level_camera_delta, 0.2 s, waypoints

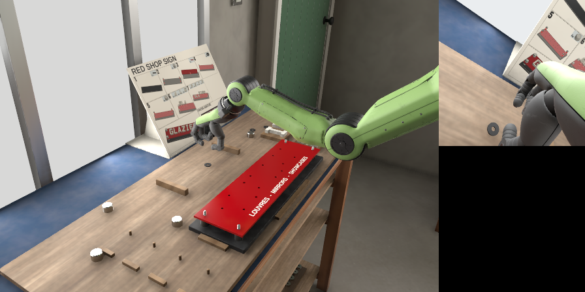R -29 512 992, 0 100 0, -80 -1 60, 16, tips 17 25 106, 17 68 107, 6 44 74, -10 40 65. Base. Camera 579, 0 45 89, 100 -1 0

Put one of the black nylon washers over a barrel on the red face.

R500533501500500500501t500499501i499502500m500500500r500500500
